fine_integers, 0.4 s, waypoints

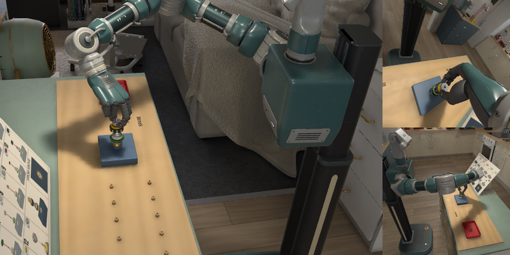R 512 -55 126, 0 0 -100, -71 71 0, 17, tips 16 31 124, 24 62 125, 6 64 125, -10 43 56, -22 42 51. Base. Camera 504 1054 894, -14 -80 -58, -99 13 7
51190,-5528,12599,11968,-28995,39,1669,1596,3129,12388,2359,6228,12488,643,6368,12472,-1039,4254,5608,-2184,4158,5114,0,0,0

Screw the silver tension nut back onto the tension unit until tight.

51164,-5410,12547,10009,-29801,17,2084,1576,2868,12425,2325,6498,12509,648,6647,12490,-1014,4245,5619,-2144,4158,5118,4,-3,2
